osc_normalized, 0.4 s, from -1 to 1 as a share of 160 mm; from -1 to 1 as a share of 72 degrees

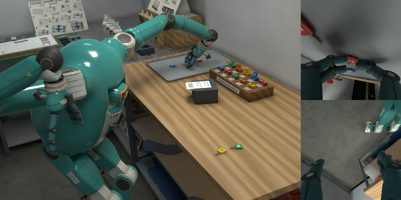R 202 -464 254, 0 0 -100, 0 100 0, 126, tips 0 -75 146, 12 74 147, -12 74 147. L 248 723 11, -63 0 -77, 23 -96 -19, 19, tips 0 19 129, 12 -18 131, -12 -16 130. Base. Camera 807 -1254 818, -34 83 -45, 94 34 -8

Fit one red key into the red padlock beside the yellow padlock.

[0.000, 0.000, 0.000, 0.000, 0.000, 0.000, -1.00, 0.000, 0.000, 0.000, 0.000, 0.000, 0.000, 0.000, 0.000, 0.000, 0.033, -0.019, 0.081, 0.014, -0.008, 0.004, 0.95, 0.000, -0.008, -0.003, 0.000, 0.009, -0.004, 0.000, 0.012, -0.002, 0.000, 0.000, 0.000]
